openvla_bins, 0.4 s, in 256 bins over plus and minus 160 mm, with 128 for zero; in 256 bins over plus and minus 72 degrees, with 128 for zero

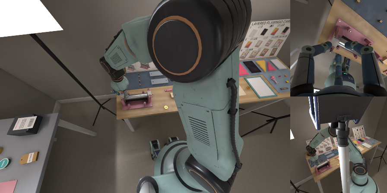R -138 -22 640, -1 48 88, 99 -12 7, 38, tips 0 -28 147, 23 13 147, -23 13 147. Base. Camera 694, 0 -48 -88

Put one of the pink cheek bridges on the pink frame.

163 112 100 128 115 104 67 128 128 128 128 128 128 128 128 128 128 128 128
